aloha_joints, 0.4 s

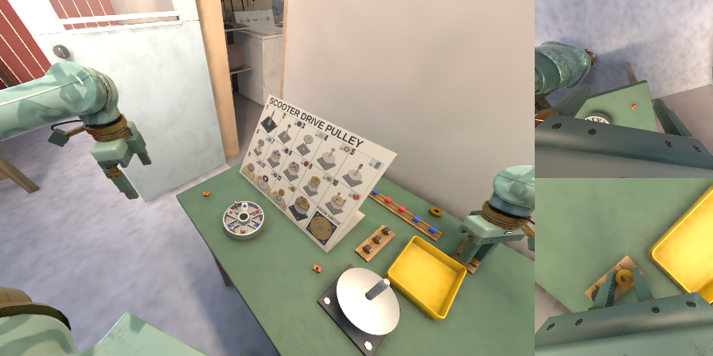R joints 97 39 -119 61 132 -95 22, 537 -383 29, -23 -11 -97, -44 90 0, 29. L joints 108 89 -95 116 131 -116 5, 371 451 182, 1 1 -100, 87 50 1, 110. Torso joints 322. Base. Camera 149 29 522, 67 25 -70, 35 -94 0
[1.891, 1.559, -1.663, 2.028, 2.282, -2.027, 0.095, 1.00, 1.698, 0.682, -2.072, 1.067, 2.297, -1.658, 0.384, 0.27, 0.322, 0.000, 0.000, 0.000]

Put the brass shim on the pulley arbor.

[1.891, 1.559, -1.663, 2.028, 2.282, -2.027, 0.095, 1.00, 1.708, 0.688, -2.073, 1.079, 2.300, -1.666, 0.393, 0.00, 0.322, 0.000, 0.000, 0.000]
